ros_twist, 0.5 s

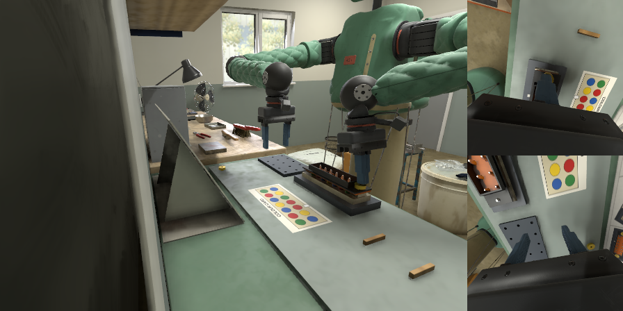R 775 129 990, 0 -1 -100, 98 -20 0, 64. L 733 405 948, 4 19 -98, 98 -20 0, 0. Base. Camera 1299 707 1193, -50 -81 -30, -84 54 -3

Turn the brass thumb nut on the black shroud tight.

right_twist: {linear: {x: -0.001, y: 0.001, z: 0.000}, angular: {x: 0.00, y: 0.00, z: 0.00}}
right_gripper: {position: 0.064}
left_twist: {linear: {x: 0.037, y: 0.014, z: 0.001}, angular: {x: 0.00, y: 0.00, z: 0.00}}
left_gripper: {position: 0.000}
cmd_vel: {linear: {x: 0.000, y: 0.000}, angular: {z: 0.000}}
